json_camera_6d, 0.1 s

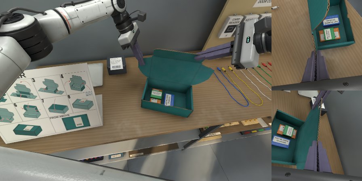R 251 -134 462, -52 -1 86, 23 -96 13, 2. L 33 -142 586, 41 64 65, -25 77 -59, 2. Base. Head 10 52. Camera 553, 0 -62 -79
{"right": {"position": [0.251, -0.134, 0.462], "rotation": [-0.824, -0.263, -0.502, 0.230, -0.965, 0.128], "gripper": 0.002}, "left": {"position": [0.033, -0.142, 0.586], "rotation": [0.876, -0.074, -0.477, -0.255, 0.768, -0.587], "gripper": 0.002}, "base": [0.000, 0.000, 0.000], "head": [0.174, 0.908]}

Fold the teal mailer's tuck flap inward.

{"right": {"position": [0.249, -0.117, 0.465], "rotation": [-0.865, -0.058, -0.498, 0.170, -0.968, -0.183], "gripper": 0.000}, "left": {"position": [0.033, -0.142, 0.586], "rotation": [0.878, -0.077, -0.473, -0.253, 0.764, -0.593], "gripper": 0.000}, "base": [0.000, 0.000, 0.000], "head": [0.172, 0.906]}
